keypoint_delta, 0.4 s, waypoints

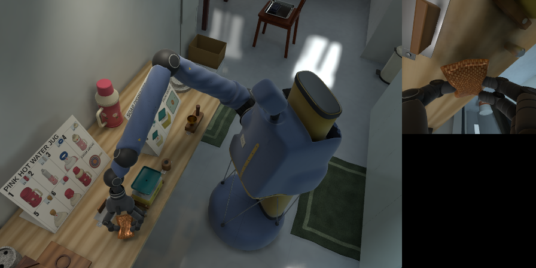R -236 1252 483, 12 91 -41, 99 -9 10, 42, tips 0 -34 161, 15 31 160, -15 29 159. Camera 1296, 5 78 63, 100 -6 0

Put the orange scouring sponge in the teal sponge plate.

R522419548492500511463503488t500502498i500496500m500498501
